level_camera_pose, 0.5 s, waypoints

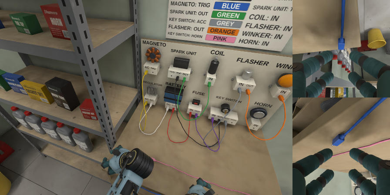R 223 586 147, 60 72 35, -51 0 86, 24, tips 18 -20 131, 19 20 131, -19 19 131, -19 -20 131. L -146 586 277, -57 72 40, -57 0 -82, 23, tips 19 20 131, 19 -20 131, -19 -20 131, -19 19 131. Base. Head 0 41. Camera 1461, 0 66 76, 100 0 0
R556647287560572535449500586024t500500500i500500500m500500500r500500500 L463647319443572540443500418023t500500500i500500500m500500500r500500500 B500500500 E500500

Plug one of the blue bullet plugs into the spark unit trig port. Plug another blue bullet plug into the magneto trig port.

R558651287570563534456500590024 L461651321437563546441500420023
